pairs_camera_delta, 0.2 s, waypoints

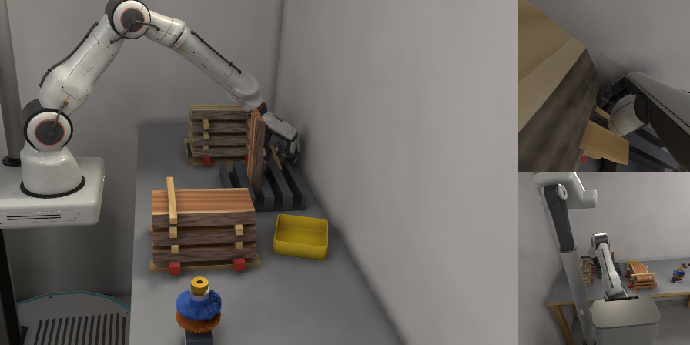R 61 -32 1711, -7 92 40, 99 1 16, 29, tips 21 41 177, 34 92 178, 9 91 178, -14 57 94, -30 55 85. Base. Camera 741, 8 -89 -44

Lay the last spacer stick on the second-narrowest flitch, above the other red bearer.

position x=-1 y=+3 z=+0 rotation rx=-0.3 ry=-0.1 rz=+0.3 grip=-11 thumb thumb_x=+0 thumb_y=+6 thumb_z=+0 index index_x=+0 index_y=-5 index_z=+0 middle middle_x=+0 middle_y=-5 middle_z=+0 ring ring_x=-1 ring_y=+0 ring_z=-1 little little_x=+0 little_y=+0 little_z=+0 | base forward=+0 left=+0 turn_left=+0.0
